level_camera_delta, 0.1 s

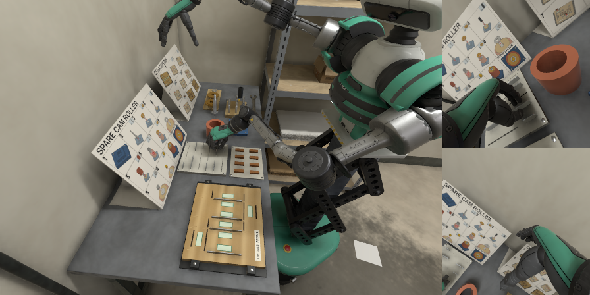R -141 224 785, 3 100 -1, -100 3 1, 96, tips 15 -12 123, 21 106 124, 4 106 125, -13 107 122, -28 104 102. L -1 621 676, -9 100 -2, 99 9 -10, 12, tips 15 -33 124, 23 -61 125, 7 -61 125, -10 -40 66, -22 -39 60. Base. Camera 657, 2 68 73, 100 -3 0

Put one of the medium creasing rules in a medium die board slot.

R500500500 L500501500500500500493t500495500i500505500m500505500r500500500l500500500 B500500500
